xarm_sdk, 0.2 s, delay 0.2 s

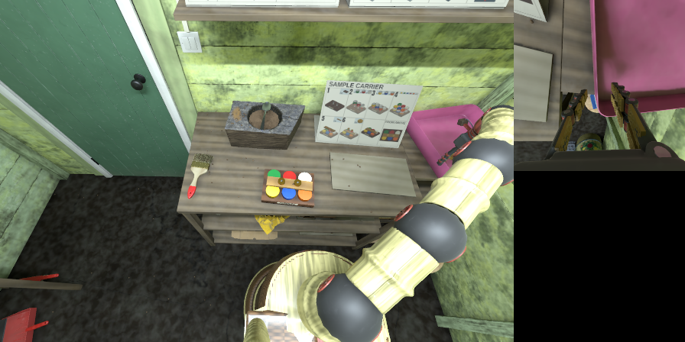R 602 -644 897, 3 -14 -99, 21 -97 14, 51. Base. Head 2 60. Camera 47 185 1719, 50 2 -87, 3 -100 0
arm.set_servo_cartesian([602.1, -644.0, 897.4, 171.9, -0.2, 12.1])
arm.set_gripper_position(328)
base.move(0.0, 0.0, 0.0)
head.move(1.7, 59.6)

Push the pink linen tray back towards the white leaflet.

arm.set_servo_cartesian([599.9, -635.7, 879.8, 171.9, -0.4, 12.2])
arm.set_gripper_position(145)
base.move(0.1, 0.0, 0.0)
